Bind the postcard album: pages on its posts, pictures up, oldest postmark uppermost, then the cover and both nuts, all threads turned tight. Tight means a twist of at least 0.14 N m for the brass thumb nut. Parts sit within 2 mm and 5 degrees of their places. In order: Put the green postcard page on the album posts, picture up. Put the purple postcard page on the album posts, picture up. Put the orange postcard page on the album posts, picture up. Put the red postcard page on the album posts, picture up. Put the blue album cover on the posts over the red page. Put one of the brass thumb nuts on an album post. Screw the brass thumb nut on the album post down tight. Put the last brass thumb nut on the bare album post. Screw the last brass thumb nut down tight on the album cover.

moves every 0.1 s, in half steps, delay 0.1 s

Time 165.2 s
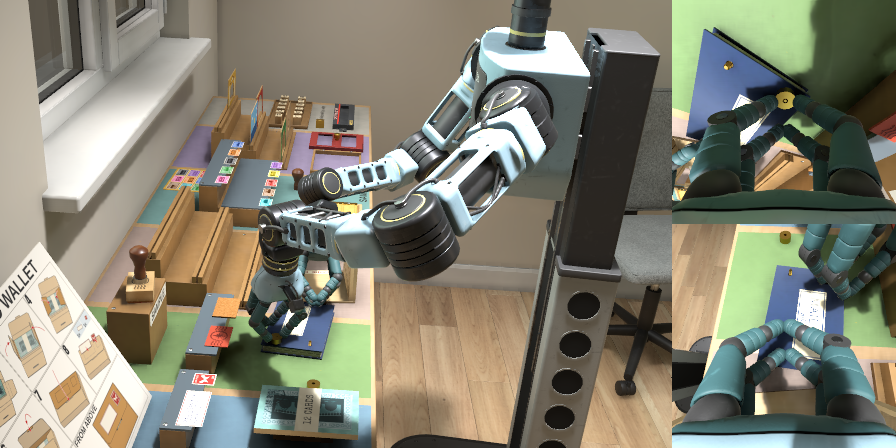C525 R501686570501571429400500498000t518494630i519507630m481508630r481495630e557647661 L482687547493598516409500459014t519516629i519486630m481495630r481505630e532609482

Lt499482492i501532480
hold
hold
L504502500500522500500
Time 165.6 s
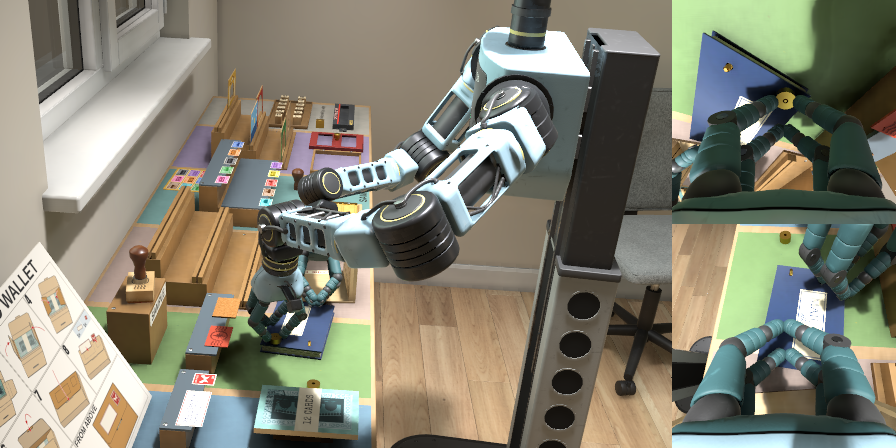C525 R501686570501571429400500498000t518494630i519507630m481508630r481495630e557647661 L482687547493598516408499461014t519516629i519487630m481495630r481505630e531609482

L508502501500544500500
L510502501500560500500
L510502501500562500500
L508504501500546500500e491494505
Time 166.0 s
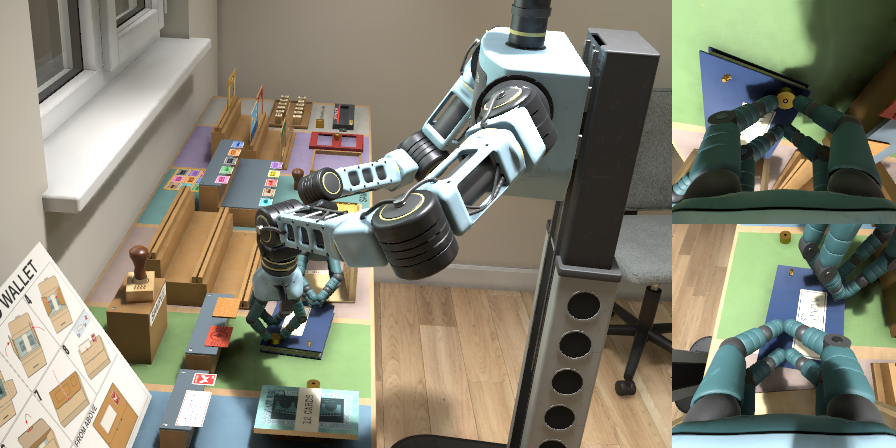C525 R501686570501571429400500498000t518494630i519507630m481508630r481495630e557647661 L483687548497598517401500483013t519516629i519487630m481495630r481505630e531608482

L506504501t500484494i501529483m500527482r500473482
Lt500487495i500522488r500474483
R500500500 Lt500486494i500524487m500528481r500473482
Li500525486m500528480r500472481
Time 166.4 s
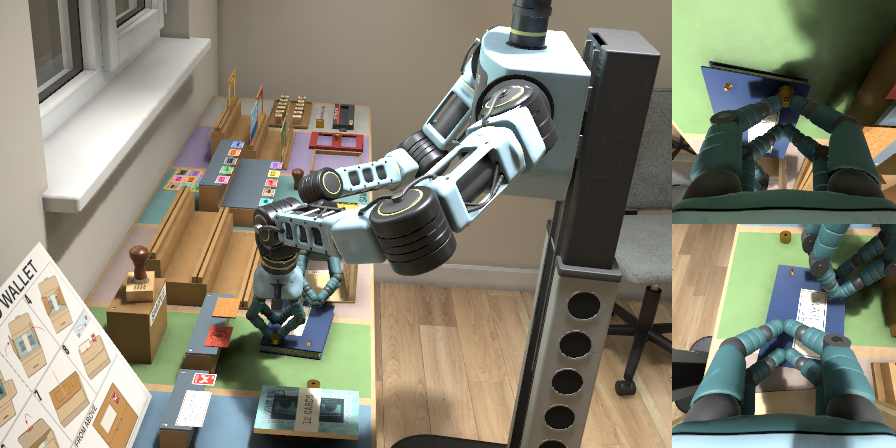C525 R501686570501571429400500498000t518494630i519507630m481508630r481495630e557647661 L484687548499599517400499498005t519513628i519491628m481495630r481505630e530607483

Lt499485493i500526485m500529479r500471480
L502508498500514498500
L506508499500534498500
L508508499500552500500
L510508499500562500500
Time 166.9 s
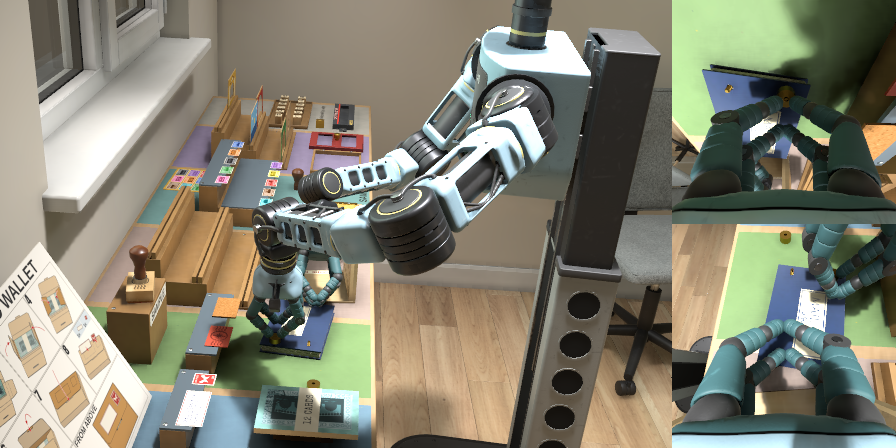C525 R501686570501571429400500498000t518494630i519507630m481508630r481495630e557647661 L484687548500599517400500501005t519513628i519491628m481495630r481505630e530607483

L508508499502556500500
L506508499502538500500
hold
hold
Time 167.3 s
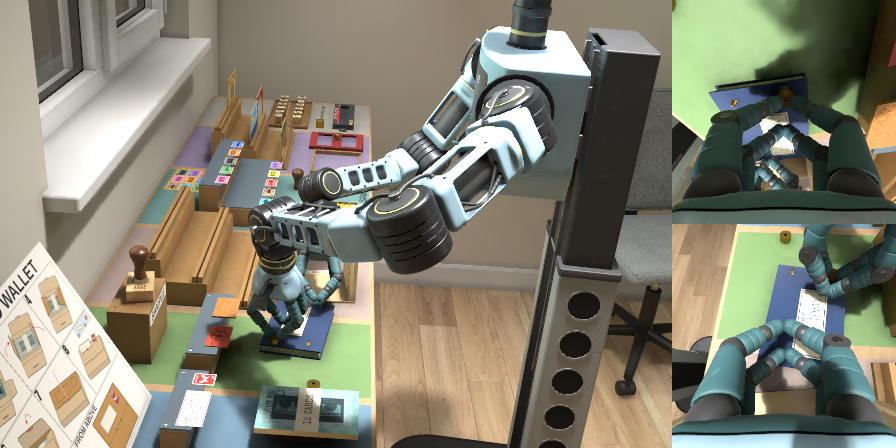C525 R501686570501571429400500498000t518494630i519507630m481508630r481495630e557647661 L486687547505599516406500533005t519513628i519491628m481495630r481505630e529607484

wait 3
Lt500490496i500518491m500520487r500480487
L502506500t500500501i500501499m500500497r500500497
Lt500508503i500489503m500485501r500515501
Lt499510503i500486503m500484501r500516501
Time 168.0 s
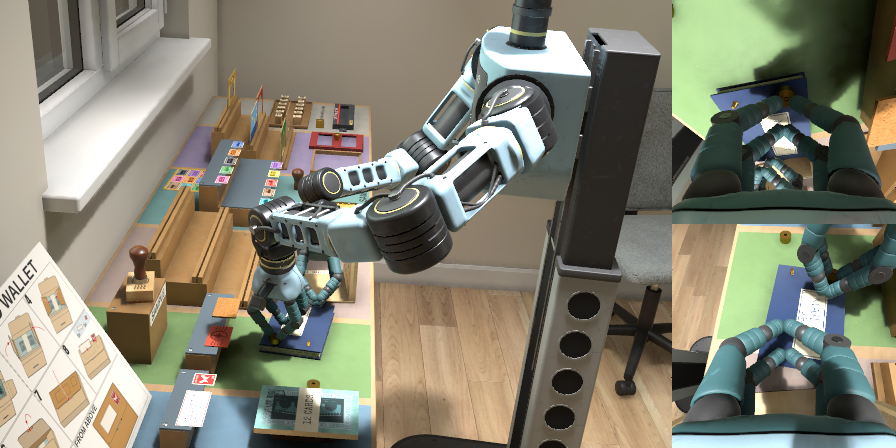C525 R501686570501571429400500498000t518494630i519507630m481508630r481495630e557647661 L486687547505599516407499536005t519513628i519491628m481495630r481505630e529607484

Lt499512504i500484504r500514502
Lt499513504i500486503
Lt500514504i500496500
Lt500515504i500501499
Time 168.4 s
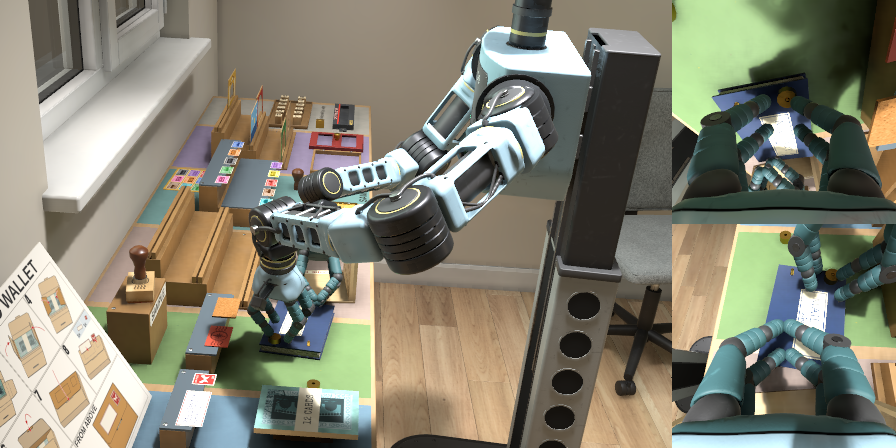C525 R501686570501571429400500498000t518494630i519507630m481508630r481495630e557647661 L486687547505599516407499536021t518514629i519477632m481480631r481520631e529607483

L500506504t500516504i500503499
Lt500516504
L500506504t500517504
L500506504
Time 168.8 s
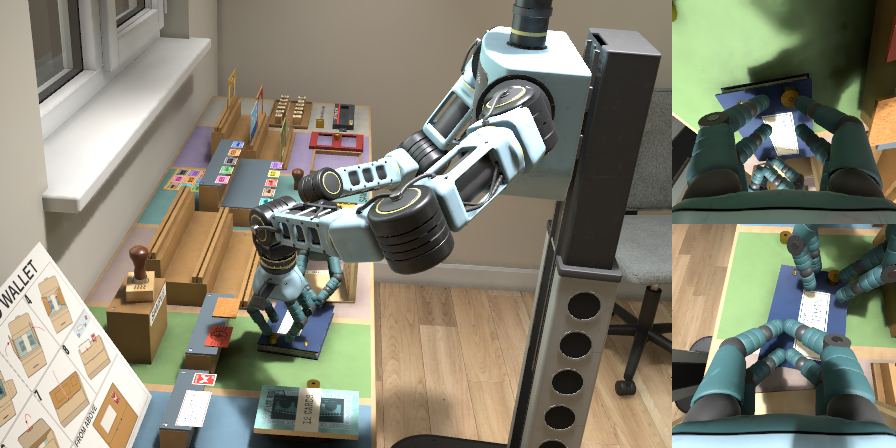C525 R501686570501571429400500498000t518494630i519507630m481508630r481495630e557647660 L486686547505599516407499536025t518519630i519477631m481478631r481521631e529607483

Lt501516504
L500506504
hold
L500506502500496496500
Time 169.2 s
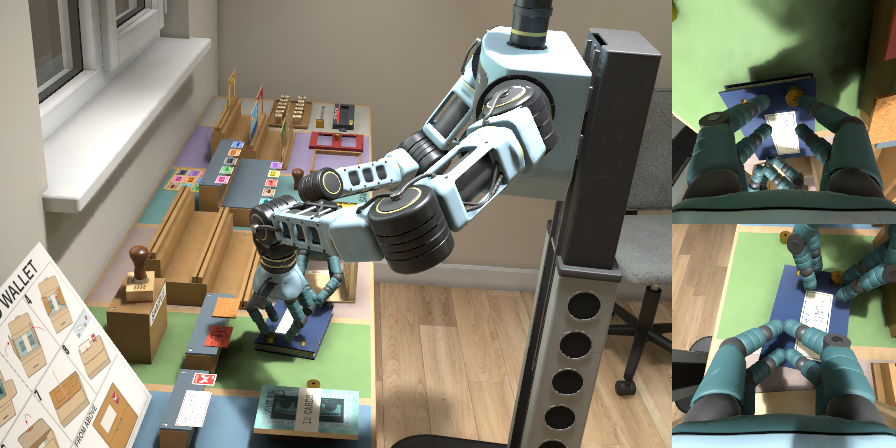C525 R501686570501571429400500498000t518494630i519507630m481508630r481495630e557647660 L486686547505599516407499536029t519523631i519478631m481478631r481521631e529607483

L496506504500468496500t500511502
L489506505500434498500t500510502
L484502502500396498500
L482500498502372498500t501507501
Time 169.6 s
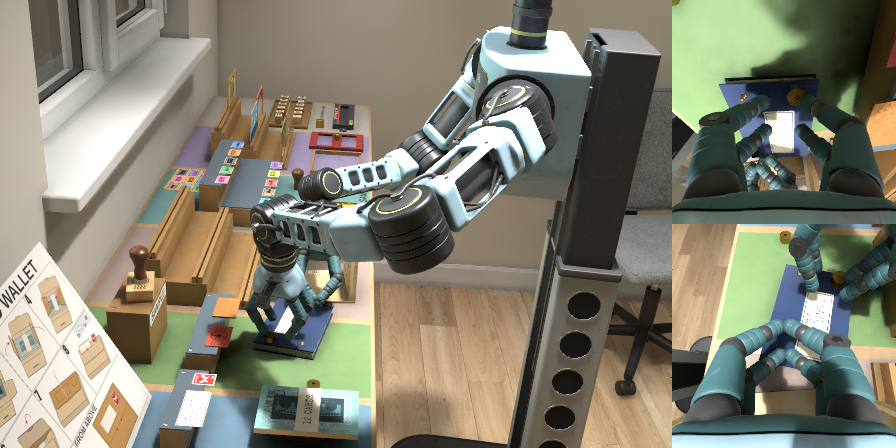C525 R501686570501571429400500498000t518494630i519507630m481508630r481495630e557647661 L485686548503599516402499522032t518526632i519478631m481478631r481521631e530607483

L484494496502358500500t500495499
L487492492502354502500t500490498e507500495
L487496490500352500500t500490498
L489498487500352500500
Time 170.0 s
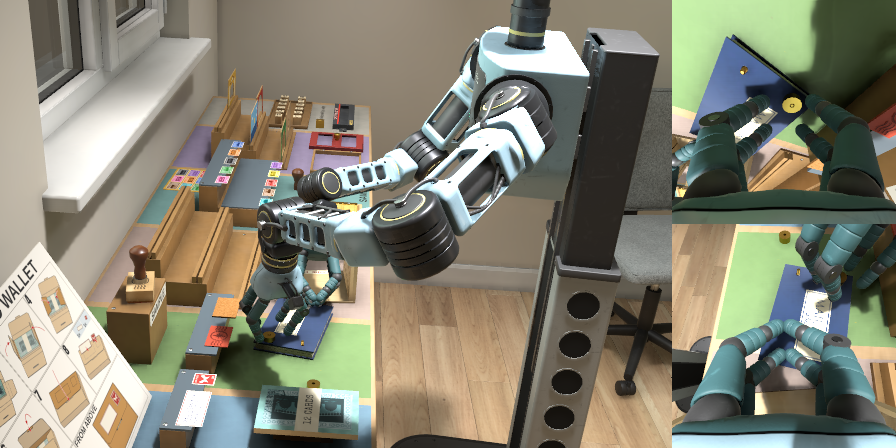C525 R501686570502571429400501498000t518494630i519507630m481508630r481495630e557647661 L482686547493599515409500457036t519530633i519478631m481478631r481522631e532608482

L492504485500352500500
L496506483500354502500
L500508484500366502500
L504508486500384502500
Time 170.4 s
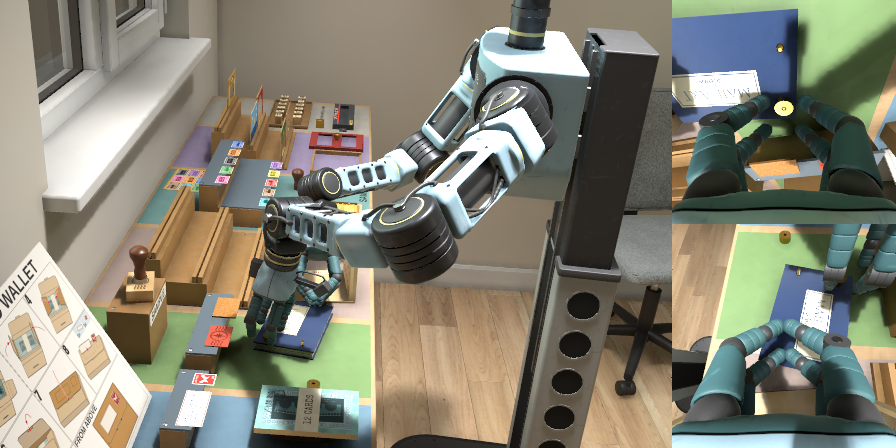C525 R501686570501571429400500498000t518494630i519507630m481508630r481495630e557647661 L480686544484599504472500404028t519522632i519478631m481478631r481522631e531610483

L505506491500422502500
L503504494500458502500
L502504498500484500500
hold
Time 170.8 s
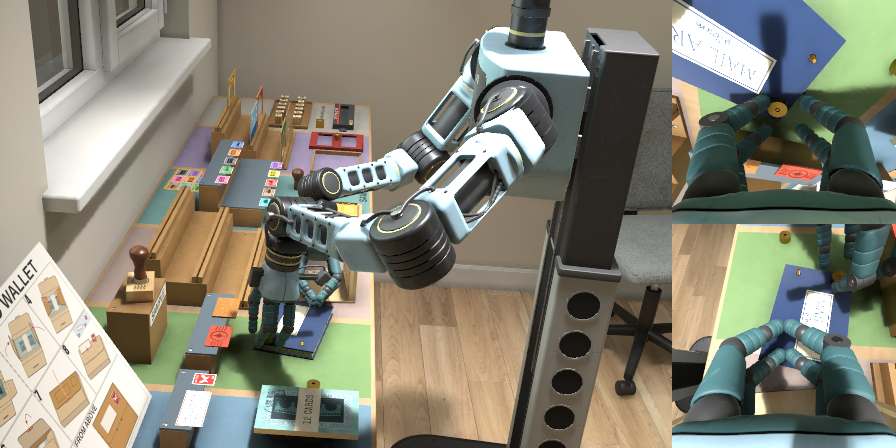C525 R501686570501571429400500498000t518494630i519507630m481508630r481495630e557647661 L480687542483598494532500405028t519522631i519478631m481478631r481522631e531613484

Li500500501
hold
hold
Lt500494500i500498501m500504500r500495500
hold
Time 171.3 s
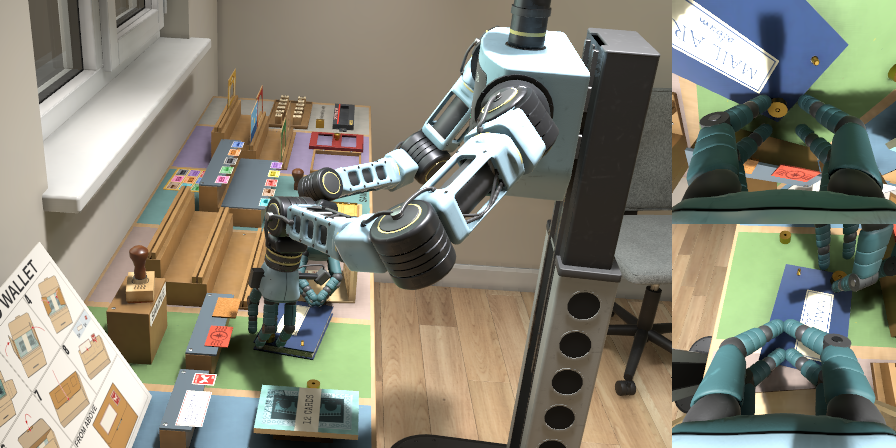C525 R501686570501571429400500498000t518494630i519507630m481508630r481495630e557647661 L480687542484599494536500407027t519522631i519479631m481478631r481522631e531613485

Lt500494499m500504500
Lt500499499m500504500r500495500
Lm500504500r500495500
Lm500504500r500495500
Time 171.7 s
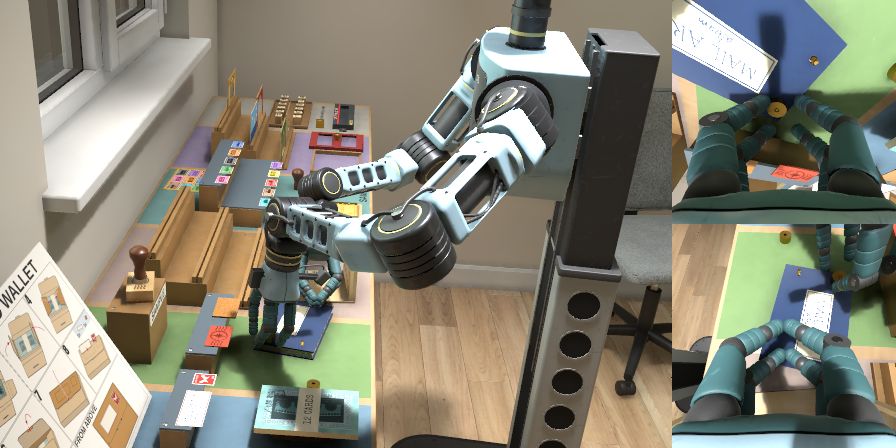C525 R501686570501571429400500498000t518494630i519507630m481508630r481495630e557647661 L480687542484599494536500407024t519518632i519478631m481483631r481517631e531613484

Lm500504500r500495500
Lm500504500r500495500
Lm500504500r500495500
Lm500504500r500495500
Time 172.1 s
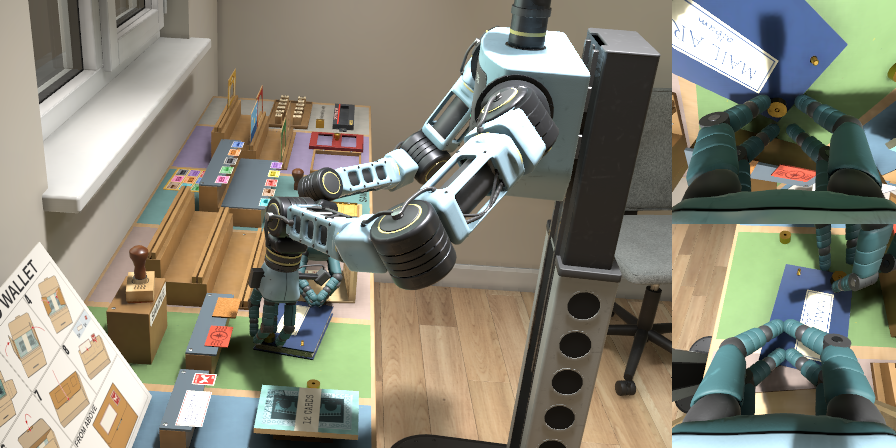C525 R501686570501571429400500498000t518494630i519507630m481508630r481495630e557647661 L480687542484599494536500407024t519519631i519478631m481487631r481511631e531613484

Lm500504500r500495500
Lm500504500
Lm500504500
Lm500505500
Lt500492497i500512496m500512494r500487493
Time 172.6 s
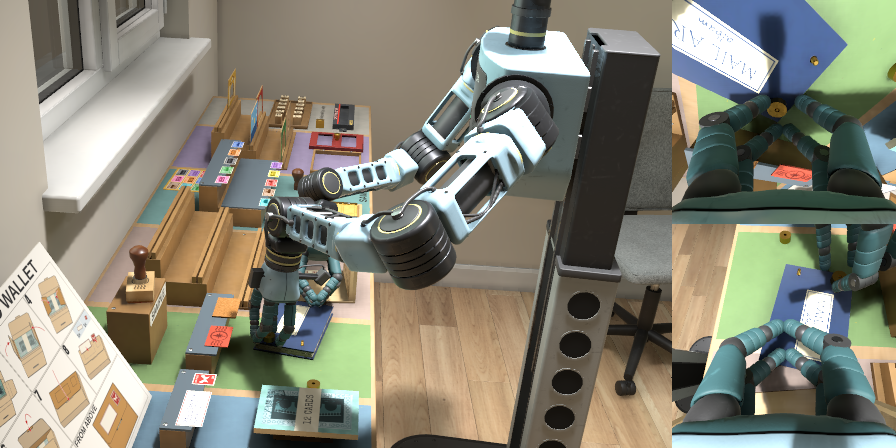C525 R501686570501571429400500498000t518494630i519507630m481508630r481495630e557647661 L480687542484599494536500407024t519519631i519478631m481492631r481506632e531613484

Lt500483493i500525490m500523486r500475485
Lt500477489i500534483m500531478r500467476
Li500532484m500530479
L500502502500512502500t500477489r500469477
L499500506500532502500
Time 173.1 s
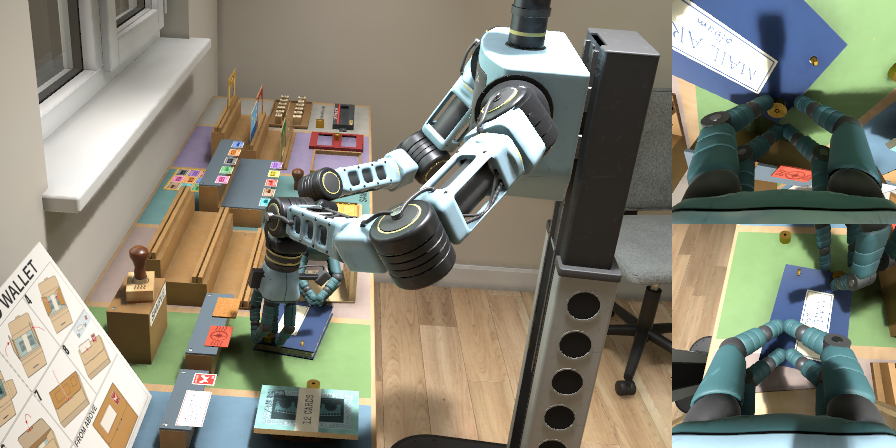C525 R501686570501571429400500498000t518494630i519507630m481508630r481495630e557647661 L480688542484599494535500406020t518518631i519482630m481494630r481504631e531613485

L499498508500550500500t500487494i500516492m500532478r500468477
L501498510500562500500i500515492
L501498508500552500500t500505505i500492507m500502501r500500501
L501498506500532500500t500504504i500493506
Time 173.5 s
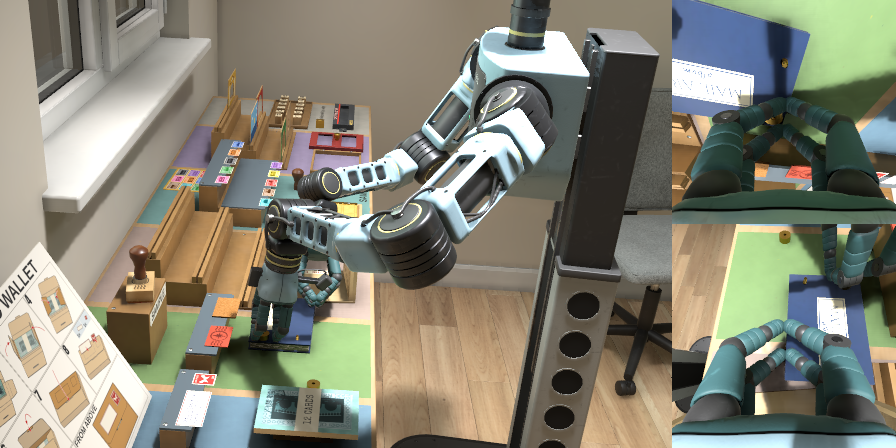C525 R501686570501571429400500498000t518494630i519507630m481508630r481495630e557647661 L480688543483598498513500401000t518506627i519496625m481495630r481504631e531612484

Lt500502503i500495505r500499500
Lt500498502i500500503m500501500
Lt500496501i500501502
L504502502t500495500i500502501
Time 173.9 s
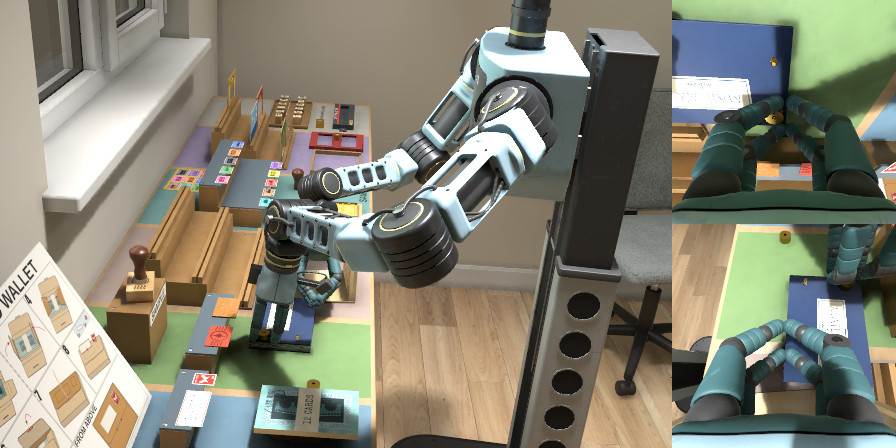C525 R501686570501571429400500498000t518494630i519507630m481508630r481495630e557647661 L479688543482598500499500400001t518509631i519492630m481495632r481508633e532612483

Lt500496498i500502499m500505497r500492496
L502500500t500488494i500515492m500518490r500479489
Lt500481488i500526483m500529480r500469479
Lt500478487i500531479m500533476r500466475
Lt501480487i500529480m500533476r500466475
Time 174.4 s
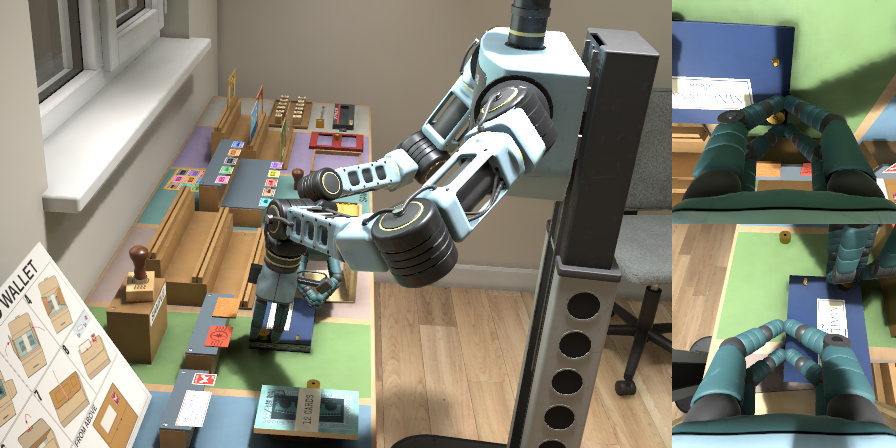C525 R501686570501571429400500498000t518494630i519507630m481508630r481495630e557647661 L479688543483598500499500400000t518505630i519495630m481495631r481506632e532612483

L502498502i500528480m500532476r500467476
Rm500498499 L502494502t500481488m500531477r500468476
L502486502t500491494i500517489m500519487r500480486
L502472502t500508500i500495499m500496498r500503497
L502458502t500517501i500481502m500480500r500518500
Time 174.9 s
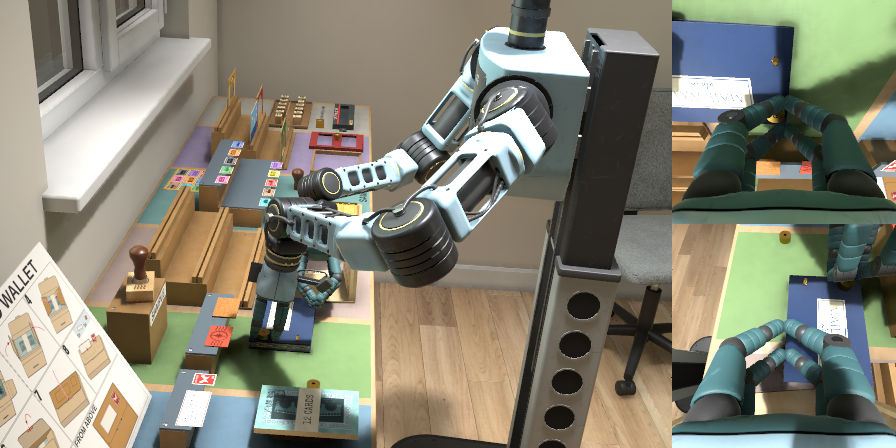C525 R501686570501571429400500498000t518494630i519507630m481508630r481495630e557647661 L479687543483598500499500400000t518505630i519495629m481496631r481505631e532611483

Rr500502499 L500448502t500518501i500480502m500480501r500519500
L502450500t500513501i500484502r500516501
L502456500i500493501r500507501
Rr500503499 L502470500r500503500
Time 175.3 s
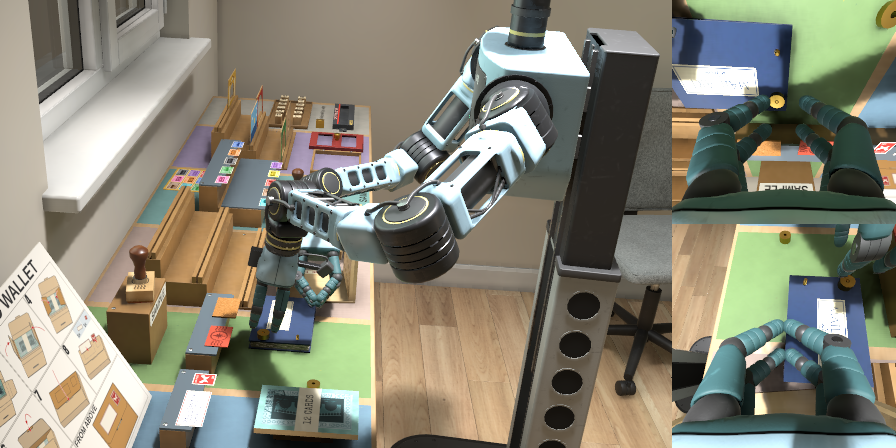C525 R501686570501571429400500498000t518494630i519507630m481508629r481495630e557647661 L479679543482598500499500400031t518524631i519477631m481477631r481523631e532609482

Li500499500m500499500r500501500
hold
hold
L502500502500498500500i500501500m500501500r500499500
L502500500500480500500t500498500i500504499m500504499r500496499
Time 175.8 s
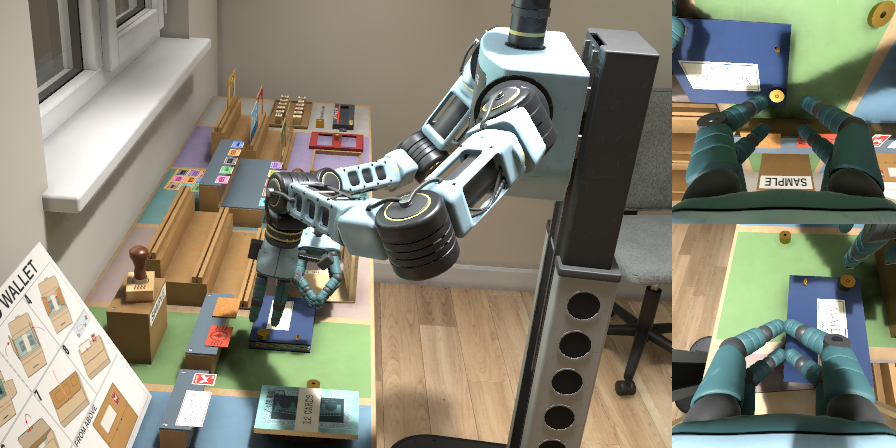C525 R501686570501571429400500498000t518494630i519507630m481508629r481495630e557647661 L479676543482598500499500400033t518525631i519476631m481475631r481525631e532608481

L502500496500460500500t500492498i500513496m500513496r500487496
L505498494500444500500t500497500i500505499m500505499r500495499
L505498494500442500500t500492498i500512497m500512497r500488497
L504498496500456500500t500503501i500494502m500494502r500506502
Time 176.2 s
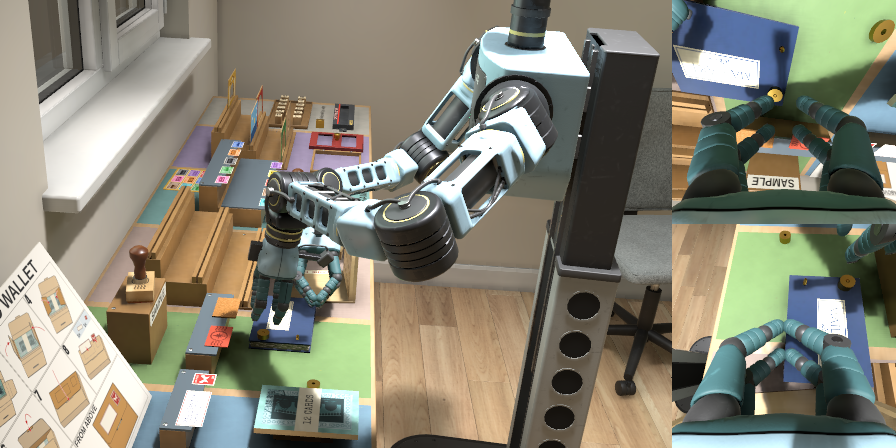C525 R501686570501571429400500498000t518494630i519507630m481508629r481495630e557647661 L480676542483598497516500401020t518519630i519483629m481483629r481517629e532609482

hold
hold
Lm500496501
hold
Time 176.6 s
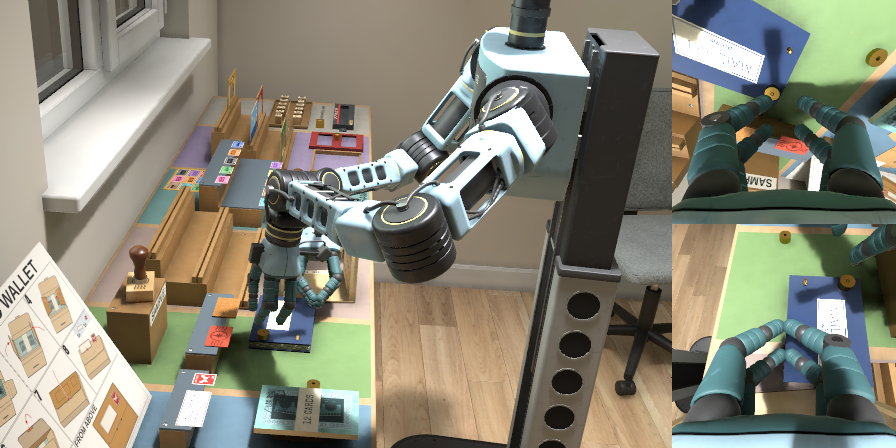C525 R501686570501571429400500498000t518494630i519507630m481508629r481495630e557647661 L480676542484599494535500406025t518521631i519480630m481480630r481520630e531609483

hold
R502484502 L489498505
R496472504 L479498512
R476470513 L470498517
R457478523 L470500517
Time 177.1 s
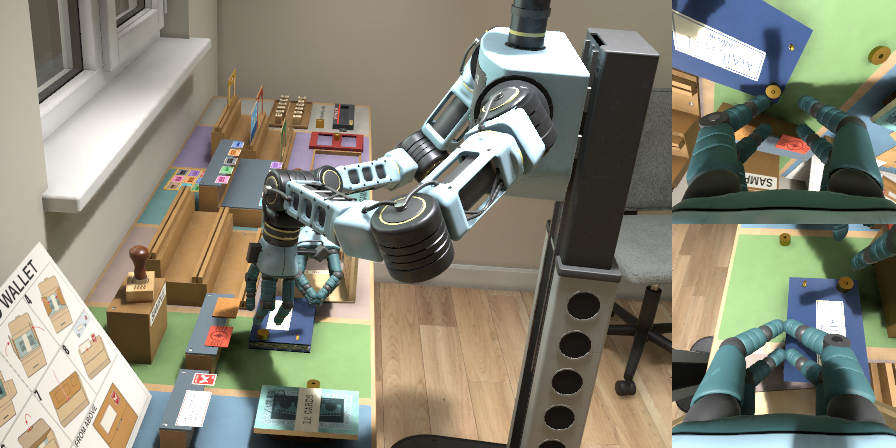C525 R501685570501571429400500498000t518494630i519507630m481508630r481495630e556647661 L479676542484599494535500406028t518522631i519478631m481478631r481522631e530610484

R451494527 L479508512
R459506524r500503499 L489520507
R476516515 L498536504
R489518507 L502544502
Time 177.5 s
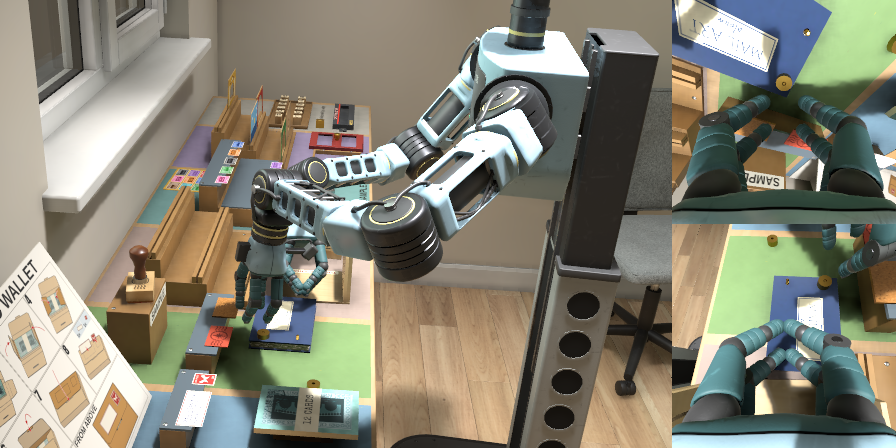C525 R494682573502571429400501498000t518494630i519507630m481508630r481495630e552645661 L474677544484599494535500406028t518522631i519478631m481478631r481522631e528611487

R498518502 L502544500
R498514498 L504550496
R498512498m500497499 L505554494m500496503
R496500498 L496502498500500498500t500501500i500499500m500492505r500501500
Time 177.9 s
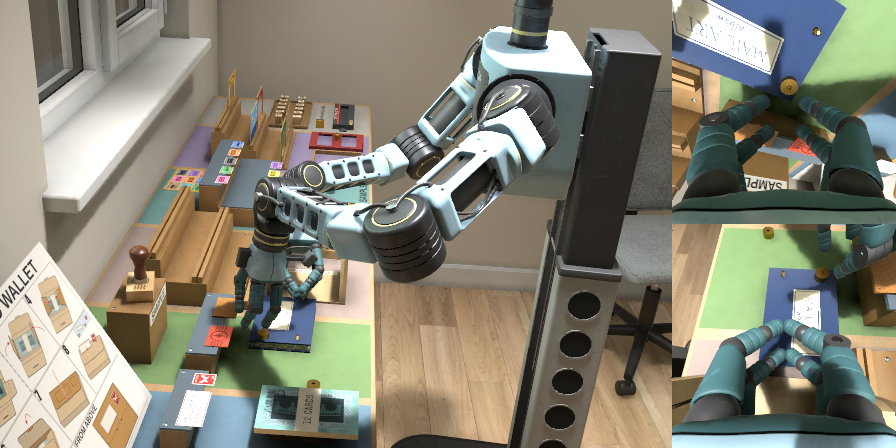C525 R493685575501570429400500498000t518494630i519507630m481508630r481495630e552644660 L473680546480598495535502406028t518522631i519478631m481482627r481522631e528613487

L499498494m500490508
Lm500488509
Lm500487507
Lm500487506
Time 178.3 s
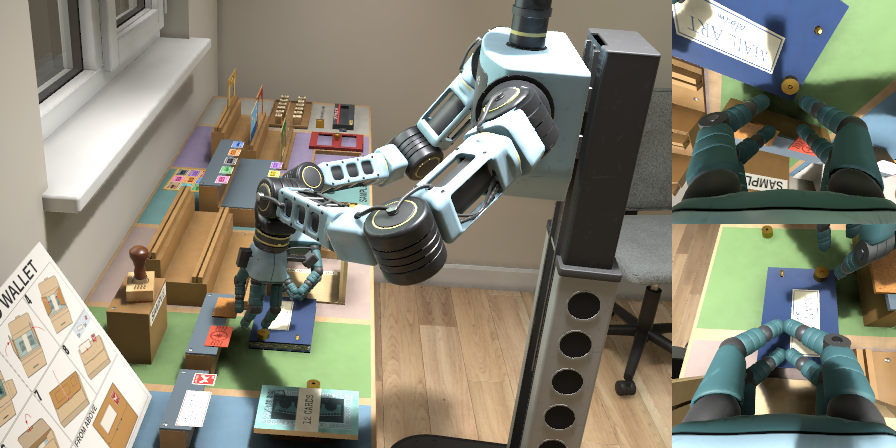C525 R492685574501571429400500498000t518494630i519507630m481508630r481495630e552645660 L473680546479598496534504406030t518523631i519477631m481483628r481523631e529613487

L500506500m500486505
Lm500486504
L500506498m500485504
Rr500504498 L500504498m500484503
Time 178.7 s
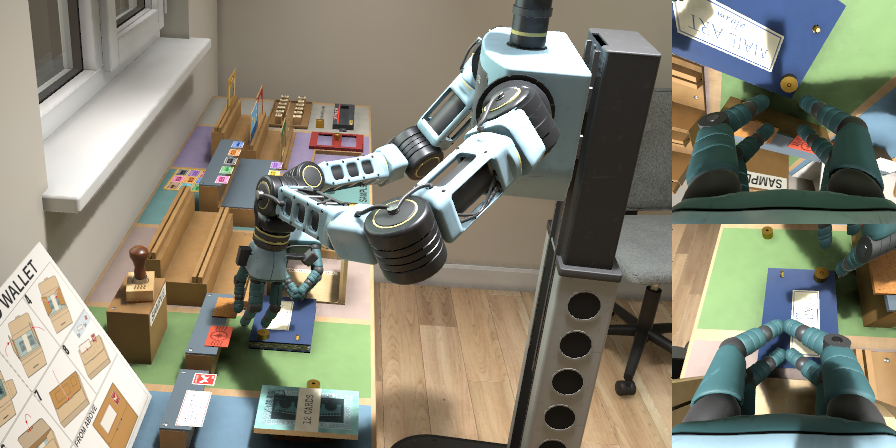C525 R492685574501571429400500498000t518494630i519507630m481508630r481495630e552644660 L473679545480598496535503406030t518523631i519477631m481481632r481523631e528613487

L502502500m500484503
L502502500m500484502
Rm500496499r500503499 L502500500m500484502
R502500502 L504500500m500485501
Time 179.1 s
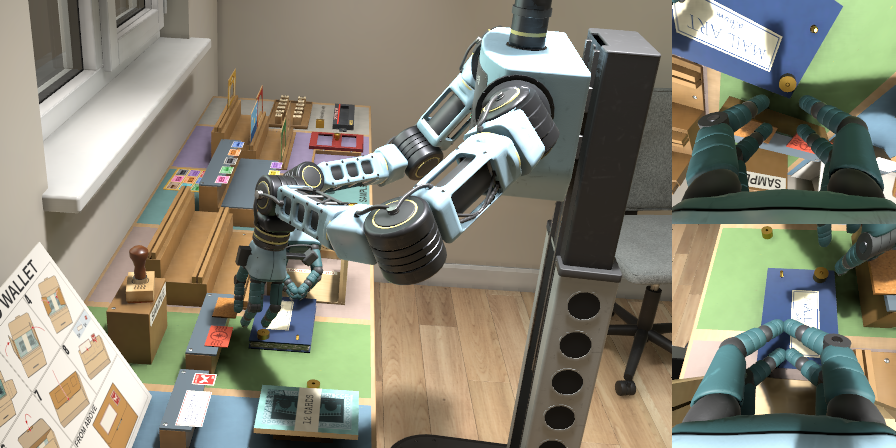C525 R492685574501571429400500498000t518494630i519507630m481508630r481495630e552645660 L473679545480598496535503406030t518523631i519477631m481478632r481523631e529612486

L504498500
hold
L506494501m500494500
Rm500497499 L508484501m500499500
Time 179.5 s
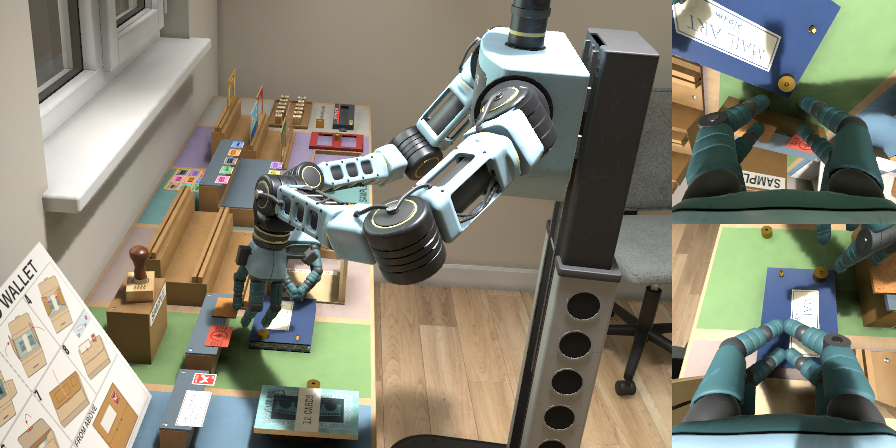C525 R492685574501571429400500498000t518494630i519507630m481508630r481495630e552645660 L474679545481598496535503406030t518523631i519477631m481467633r481523631e529612486

L513474495498492500500m500505499
L516474484498476498500m500510498
L519478476498464496500m500510498
L518482470497458494500
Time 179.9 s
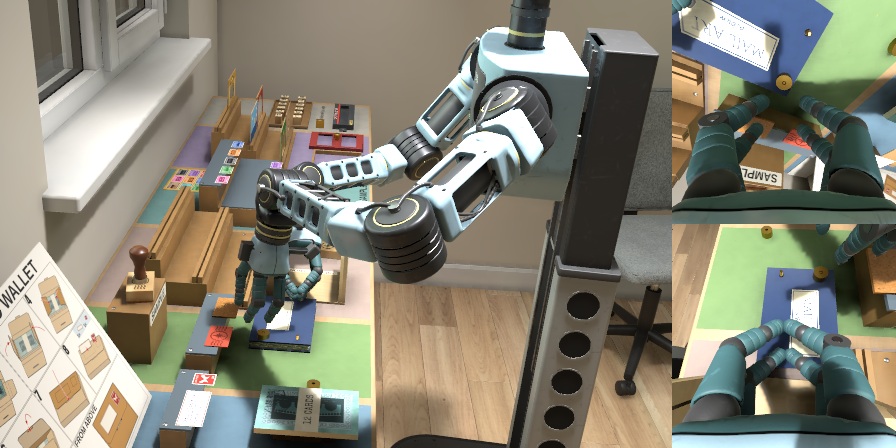C525 R492685574501571429400500498000t518494630i519507630m481508630r481495630e552645660 L475676544481598494539502408030t518523631i519477631m481469632r481523631e529611485

L515486476499464494500
Lm500502500
L507496495498490498500
hold
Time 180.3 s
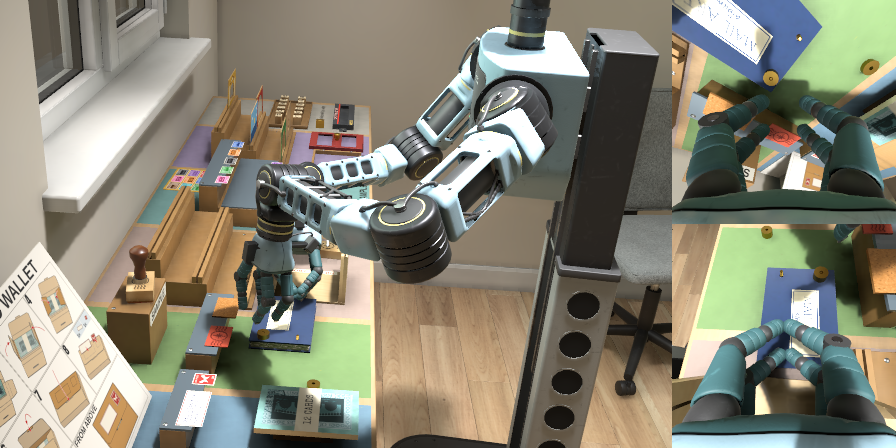C525 R492685574501571429400500498000t518494630i519507630m481508630r481495630e552645660 L477673539486599490556500417030t518523631i519477631m481475631r481523631e530610484

Rr500504499
hold
hold
Lt500505502i500494502m500495502r500505502
Lt500519504i500481504m500482504r500518504
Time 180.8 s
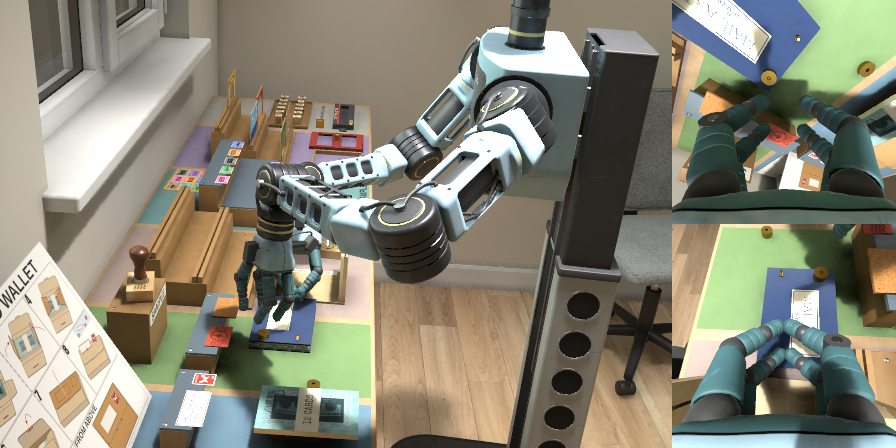C525 R492685574501571429400500498000t518494630i519507630m481508630r481495631e552645660 L477673539487599489558499419030t518523631i519477631m481476631r481523631e530610484

Lt500532502i500469502m500469502r500530502
Lt500533499i500464499m500466499r500533500
Lt500524497i500472497m500472497r500528497
Lt500514497m500483497r500518497
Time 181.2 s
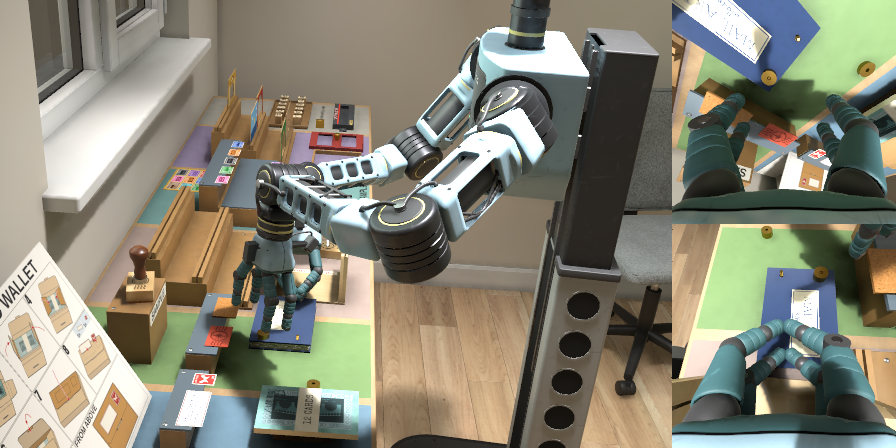C525 R492685574501571429400500498000t518494630i519507630m481508630r481495631e552645660 L477673539487599489558499419095t518557633i519445634m481446634r481553634e530610484

Li500493498
Lm500497498
L502498500500498500500t500496500i500504499m500504499r500497499
L502498500500484500500t500488500i500511499m500512499r500489499
L504498498500464500500
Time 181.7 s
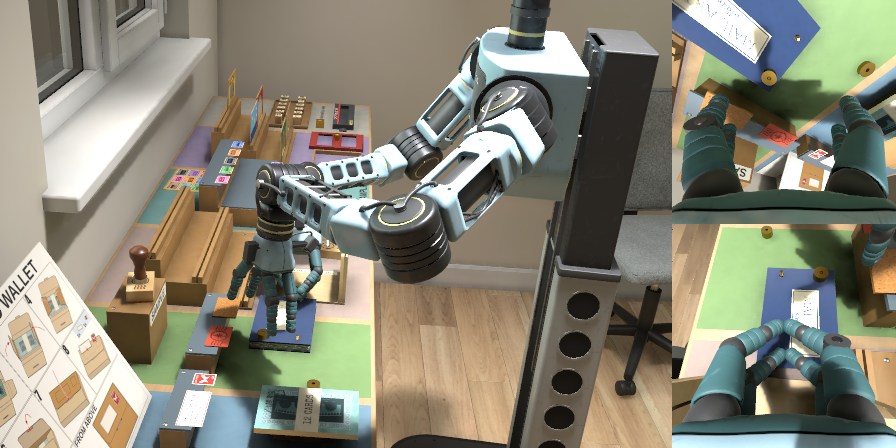C525 R492685574501571429400500498000t518494630i519507630m481508630r481495631e552645660 L477673539487599489558499419112t518565631i519435632m481435631r481565632e530610484

L506500499500444502500t500489500i500511500m500511500r500489500
L508500497500430502500t500489500i500512500m500511500r500488500
L510500497500422500500t500489497i500512497m500512496r500488497
L510498499498418500500t500489491i500511492m500511492r500489493e488508515
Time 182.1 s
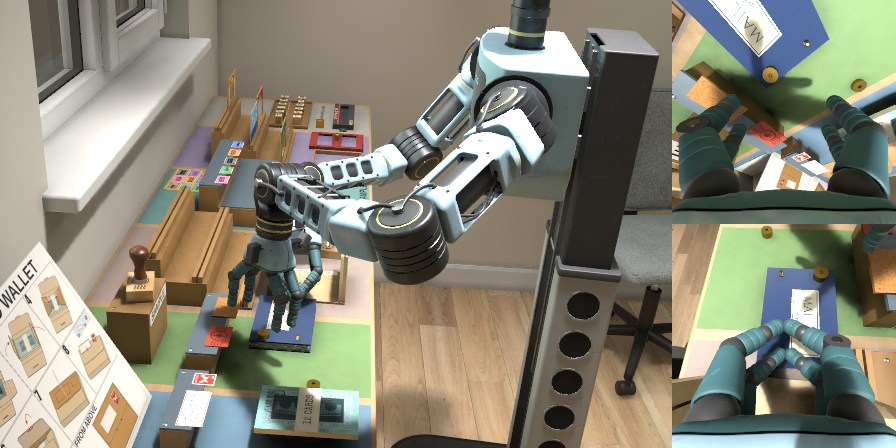C525 R492685574501571429400500498000t518494630i519507630m481508630r481495631e552645660 L478673538489599487574499433089t518552631i519447631m481447631r481553631e530612485

L512498501498416500500t500486484i500514485m500515485r500486485
L512498501498416500500t500485484i500516484m500515484r500484484
L512498503500418502500t500488487i500513486m500513486r500487486
L513498506500418502500t500491492i500510490m500509490r500490490
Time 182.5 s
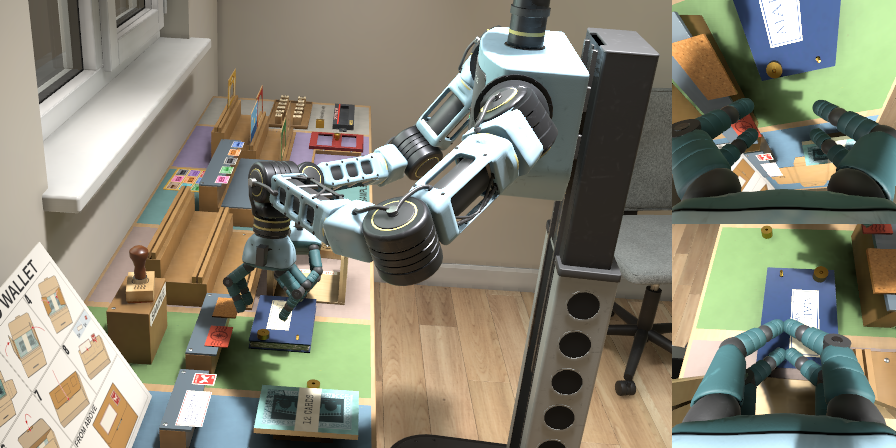C525 R492685574501571429400500498000t518494630i519507630m481508630r481495631e552645660 L480673538497598483598499480051t518532617i519466619m481466619r481535620e528613487

L511498507498418500500t500498498i500502498m500502498r500498498
L511498507498418500500t500498499i500504498m500504498r500496498
L511504509498418500500t500498499i500501498m500502498r500499498
L513508512500416500500i500502498
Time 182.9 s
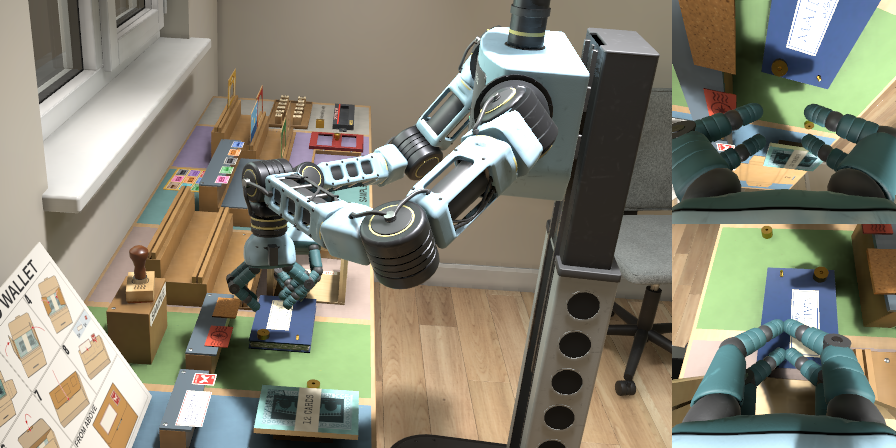C525 R492685574501571429400500498000t518494630i519507630m481508630r481495631e552645660 L481673538504598483598499521036t518525610i519474611m481473611r481527612e528616489

L511510513500416502500t500498499i500502498m500502498r500498498
L510512515500416502500t500498499i500501499r500499499e501514510
L508512515498418500500t500495497i500506497m500506497r500494497e501512510
L506514517500418500500t501500500i500501500m500501500r500498500
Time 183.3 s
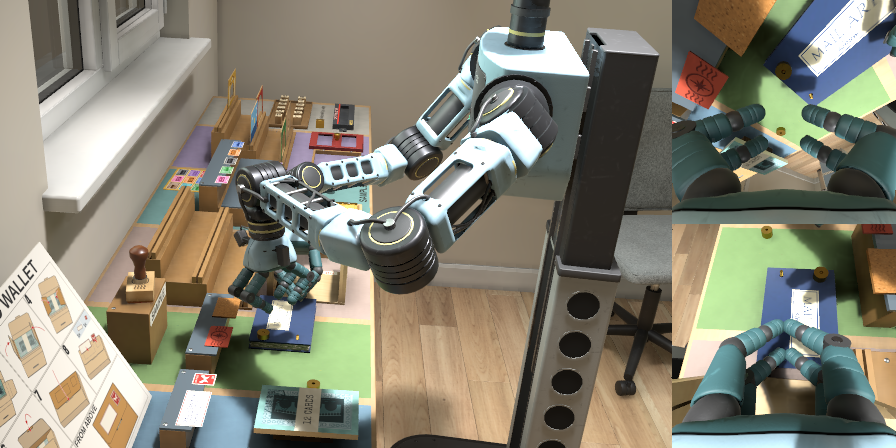C525 R492685574501571429400500498000t518494630i519507630m481508630r481495631e552645660 L483675540512598486577500564031t518523609i519476609m481476609r481525609e528619491

L504514519500418500500t500501501
L504514519500418502500
L504512517498424500500
L502512516498434500500
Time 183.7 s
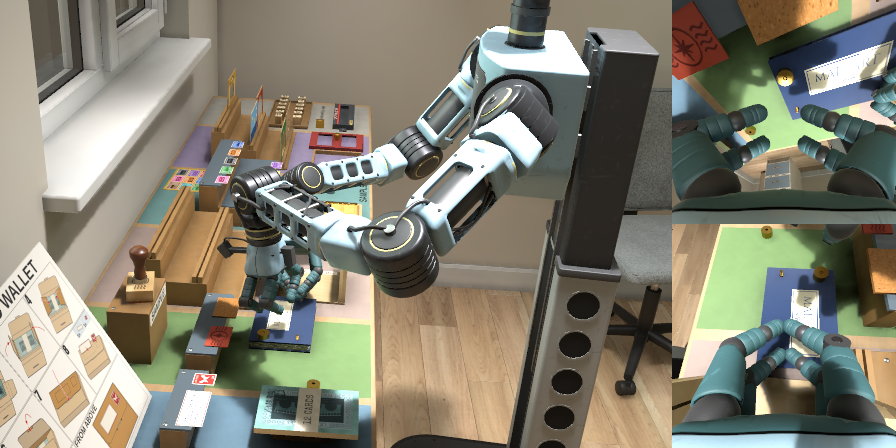C525 R492685574501571429400500498000t518494630i519507630m481508630r481495631e552644660 L484678543517598494533500594028t519522609i519478609m481478609r481522609e529621493

L501516512500456500500
L501520506500476502500
L502524502
L504526500
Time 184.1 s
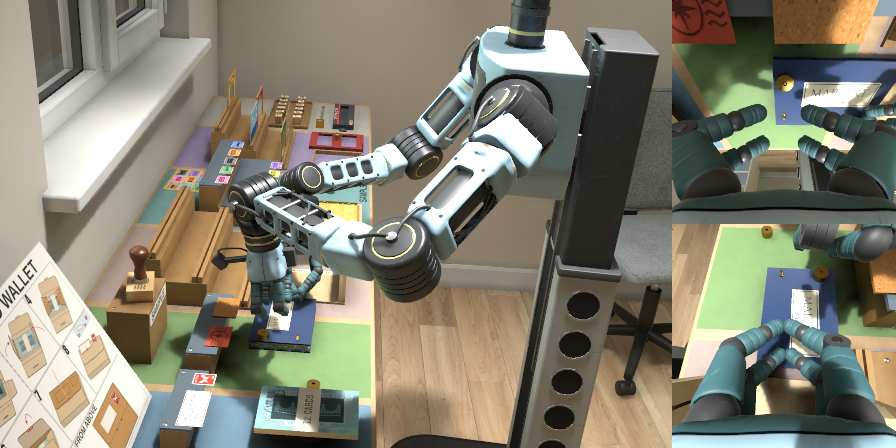C525 R492685574501571429400500498000t518494630i519507630m481508630r481495631e552644660 L484680545518598499505500600029t518522609i519477609m481478609r481522609e530624494

Rr500503498 L502526500
R504500500 L502526502
L502524502
L502524502
